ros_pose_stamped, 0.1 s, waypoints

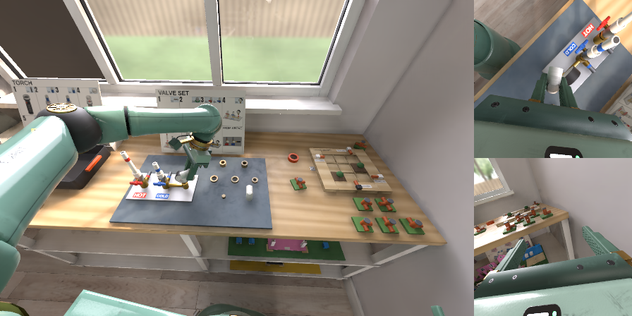R 237 -531 30, 98 -20 -7, -20 -98 -3, 110. L 476 244 141, -30 36 -88, 77 64 -1, 24. Camera 147 14 593, 69 12 -71, 18 -98 0
right_pose: {position: {x: 0.2371, y: -0.5312, z: 0.0302}, orientation: {x: 0.726, y: -0.087, z: 0.679, w: 0.057}}
right_gripper: {position: 0.1100}
left_pose: {position: {x: 0.4756, y: 0.2444, z: 0.1413}, orientation: {x: -0.414, y: -0.878, z: -0.099, w: 0.220}}
left_gripper: {position: 0.0238}

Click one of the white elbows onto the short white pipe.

right_pose: {position: {x: 0.2369, y: -0.5311, z: 0.0304}, orientation: {x: 0.726, y: -0.087, z: 0.679, w: 0.057}}
left_pose: {position: {x: 0.4733, y: 0.2737, z: 0.1639}, orientation: {x: -0.118, y: -0.963, z: -0.025, w: 0.243}}
left_gripper: {position: 0.0137}
